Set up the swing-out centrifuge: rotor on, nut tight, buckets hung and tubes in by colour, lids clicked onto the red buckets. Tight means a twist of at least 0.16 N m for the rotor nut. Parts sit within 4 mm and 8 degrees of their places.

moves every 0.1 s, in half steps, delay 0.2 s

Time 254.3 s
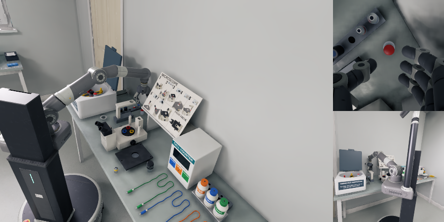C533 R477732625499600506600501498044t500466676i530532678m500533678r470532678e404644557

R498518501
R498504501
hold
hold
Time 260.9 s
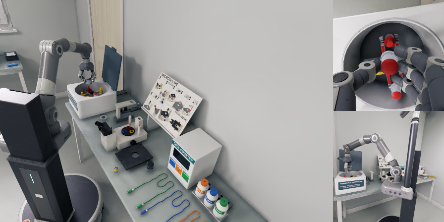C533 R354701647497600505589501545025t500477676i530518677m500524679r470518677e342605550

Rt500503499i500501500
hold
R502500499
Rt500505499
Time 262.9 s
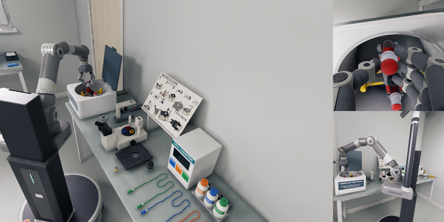C533 R351711653505600498589496545025t500475676i530519677m500524679r470519678e338613560

R500514500m500491497
Rm500492498
Rt500504499r500501500
Rt500503499i500501500m500493498
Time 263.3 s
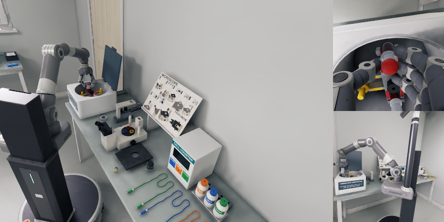C533 R351715653505600498589496545025t500476676i530518677m500524679r470518678e338614561

hold
Rt500502499r500501500
Rt500503499
Rt500504499m500492498
Rt500506499i500499500r500499500
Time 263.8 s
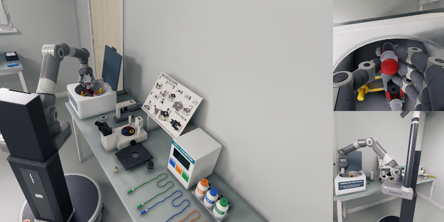C533 R351715653505600499589496545025t500475676i530519677m500524679r470519678e338614561

Rt500507498m500492497
hold
Rt500505499
Rt500504499i500501500m500493498r500501500
R499500498t500503499
R499504498502500501500m500494498
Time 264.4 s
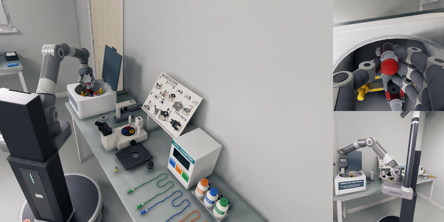C533 R351715653505600499589496545025t500476676i530518677m500524679r470518678e338614561

R501506498505500503500t500503499
R503504495505500505500t500504499m500493498
R503504495505500505500t500505498
R503504497508500506500i500499500m500492498r500499500
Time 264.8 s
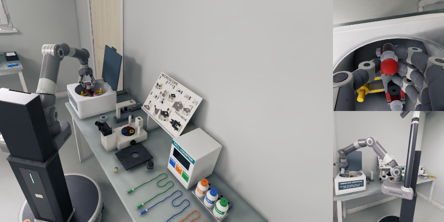C533 R351716652504600501589496545025t500475676i530519677m500524679r470519678e338612559

R503506497508500508500
R503506495508500508500t500506499
R501506498505500505500t500507498
R502506499502500501500m500492498
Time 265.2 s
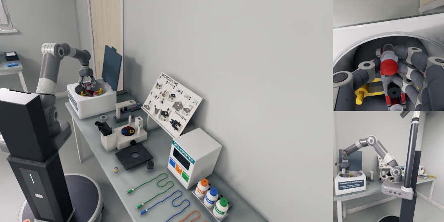C533 R352716652498600508589498545025t500476676i530518677m500524678r470518678e341609556

Rt500506498m500493498
hold
Rt500505499
hold
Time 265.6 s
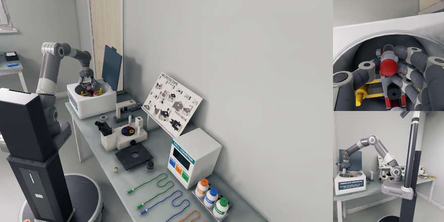C533 R352717652498600509589498545025t500476676i530518677m500524678r470518678e341609555

hold
R499500502498500499500m500494499
R499496502493500498500i500501500r500501500
R495494505488500493500t500505498
